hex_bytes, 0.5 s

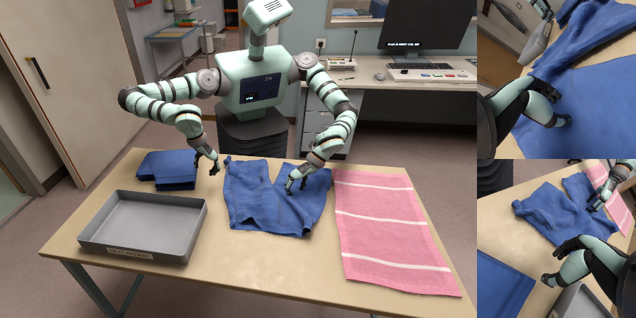R -150 562 699, -40 91 5, 90 41 -13, 41, tips 13 15 104, 17 67 105, 3 70 105. L 171 639 657, -2 100 -2, 92 3 40, 35, tips 13 -15 105, 18 -63 105, 3 -63 105. Base. Camera 653, -3 60 80, 100 5 0

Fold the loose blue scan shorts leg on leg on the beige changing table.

A2F94D60E6627F67BC64C7F2797807800836803800814801800800800800800800929800800800800800800800800800800800800
